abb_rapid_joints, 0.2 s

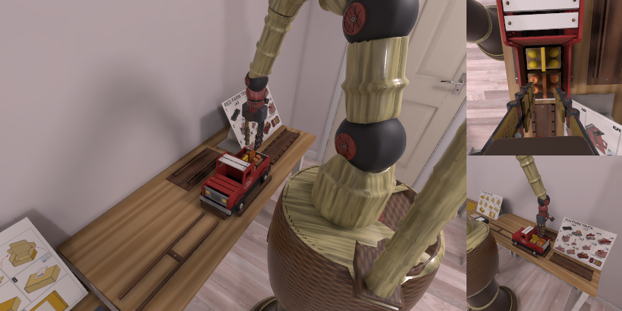R joints 50 18 41 93 -1 27 -124, 365 -397 179, 0 -1 -100, 97 -26 0, 38. Torso joints 423. Base. Camera 160 497 799, 25 -76 -60, -95 -32 1
MoveAbsJ [49.7,18.2,41.2,92.8,-1.2,27.4,-123.5], vmax, fine, tool0;
g_MoveTo 38.0;
Set_torso [422.7];
Set_base [0.0,0.0,0.0];

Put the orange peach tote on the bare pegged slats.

MoveAbsJ [49.6,15.3,39.5,94.0,-1.0,30.9,-123.6], vmax, fine, tool0;
g_MoveTo 60.1;
Set_base [-0.1,0.0,0.0];
